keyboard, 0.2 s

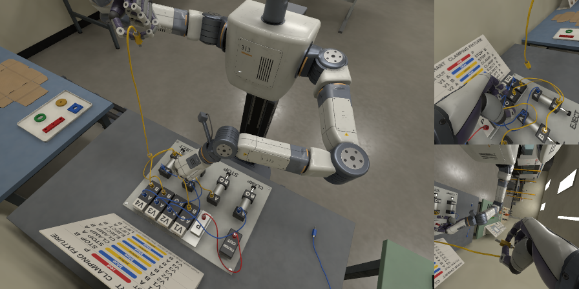R -163 282 470, 14 58 -81, 98 0 17, 3, tips 18 33 107, 19 57 108, 7 45 62, -10 44 56, -22 42 51. L -88 680 374, -17 94 30, 87 0 50, 21, tips 15 -22 124, 15 -72 125, 6 -44 74, -10 -41 66, -22 -39 59. Base. Camera 897, 3 82 57, 100 -3 0

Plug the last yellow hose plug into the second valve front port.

R> x3 L> x1
